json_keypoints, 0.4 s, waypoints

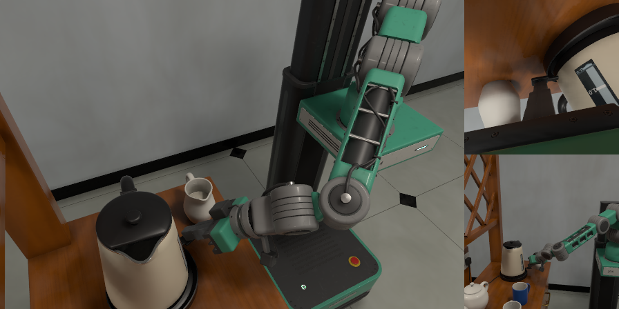R 171 -571 53, -54 -53 -65, 59 -79 16, 0. Camera 568 -686 663, -65 34 -68, 44 90 3
{"arm": {"points": [235.4, -506.8, 131.5, 164.7, -563.0, 51.8, 176.5, -578.8, 55.0]}}

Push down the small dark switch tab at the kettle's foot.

{"arm": {"points": [235.3, -507.0, 124.6, 164.7, -563.0, 44.8, 176.5, -578.9, 47.9]}}
